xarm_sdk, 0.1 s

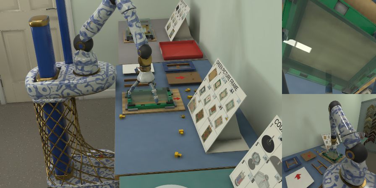R 390 -211 43, 0 0 -100, 100 -1 0, 142, tips 0 -92 140, 82 48 138, -83 47 138. Base. Camera 282 -1892 901, 4 89 -45, 100 -7 -4
arm.set_servo_cartesian([390.4, -211.2, 43.1, 179.8, 0.0, 89.2])
arm.set_gripper_position(850)
arm.move_thumb(0.0, -92.1, 139.5)
arm.move_index(81.8, 47.6, 138.3)
arm.move_middle(-82.5, 47.1, 137.8)
base.move(0.0, 0.0, 0.0)

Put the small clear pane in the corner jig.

arm.set_servo_cartesian([389.8, -211.5, 39.4, 179.8, 0.0, 89.2])
arm.move_thumb(0.0, -89.3, 141.1)
arm.move_index(73.0, 45.0, 142.4)
arm.move_middle(-73.7, 44.7, 142.0)
